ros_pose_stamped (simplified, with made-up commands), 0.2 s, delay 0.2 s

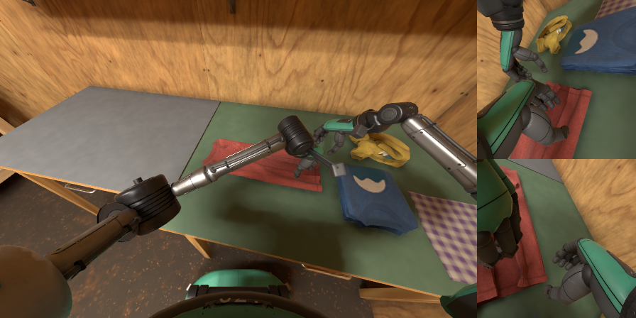R 541 -311 876, -1 1 -100, 84 54 0, 44, tips 15 17 124, 21 76 126, 4 76 125, -13 76 122, -28 79 109. L 436 -211 875, 0 1 -100, -58 81 1, 43, tips 15 -18 124, 21 -76 126, 4 -76 125, -13 -77 122, -27 -79 109. Base. Head 0 43. Camera 135 0 1293, 64 0 -77, 0 -100 0
right_pose: {position: {x: 0.5414, y: -0.3105, z: 0.8764}, orientation: {x: -0.481, y: -0.877, z: -0.001, w: 0.005}}
right_gripper: {position: 0.0436}
right_thumb: {thumb_x: 0.0148, thumb_y: 0.0175, thumb_z: 0.1243}
right_index: {index_x: 0.0209, index_y: 0.0758, index_z: 0.1255}
right_middle: {middle_x: 0.0040, middle_y: 0.0763, middle_z: 0.1254}
right_ring: {ring_x: -0.0129, ring_y: 0.0765, ring_z: 0.1221}
right_little: {little_x: -0.0276, little_y: 0.0788, little_z: 0.1090}
left_pose: {position: {x: 0.4365, y: -0.2108, z: 0.8748}, orientation: {x: -0.306, y: 0.952, z: 0.004, w: 0.002}}
left_gripper: {position: 0.0432}
left_thumb: {thumb_x: 0.0152, thumb_y: -0.0176, thumb_z: 0.1244}
left_index: {index_x: 0.0209, index_y: -0.0758, index_z: 0.1255}
left_middle: {middle_x: 0.0037, middle_y: -0.0758, middle_z: 0.1255}
left_ring: {ring_x: -0.0127, ring_y: -0.0767, ring_z: 0.1217}
left_little: {little_x: -0.0270, little_y: -0.0786, little_z: 0.1091}
base: {forward: 0.0000, left: 0.0000, turn_left: 0.000}
head: {pan: -0.001, tilt: 0.749}

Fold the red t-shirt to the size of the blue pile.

right_pose: {position: {x: 0.5453, y: -0.2990, z: 0.8471}, orientation: {x: -0.471, y: -0.882, z: -0.002, w: 0.003}}
right_thumb: {thumb_x: 0.0150, thumb_y: 0.0172, thumb_z: 0.1243}
right_index: {index_x: 0.0214, index_y: 0.0760, index_z: 0.1256}
right_middle: {middle_x: 0.0041, middle_y: 0.0765, middle_z: 0.1255}
right_ring: {ring_x: -0.0124, ring_y: 0.0758, ring_z: 0.1223}
right_little: {little_x: -0.0275, little_y: 0.0790, little_z: 0.1090}
left_pose: {position: {x: 0.4165, y: -0.2606, z: 0.8444}, orientation: {x: -0.276, y: 0.961, z: 0.003, w: 0.000}}
left_gripper: {position: 0.0433}
left_thumb: {thumb_x: 0.0153, thumb_y: -0.0175, thumb_z: 0.1244}
left_index: {index_x: 0.0209, index_y: -0.0757, index_z: 0.1255}
left_middle: {middle_x: 0.0038, middle_y: -0.0758, middle_z: 0.1254}
left_ring: {ring_x: -0.0127, ring_y: -0.0765, ring_z: 0.1217}
left_little: {little_x: -0.0270, little_y: -0.0788, little_z: 0.1090}
base: {forward: 0.0000, left: 0.0002, turn_left: 0.000}
head: {pan: -0.003, tilt: 0.750}
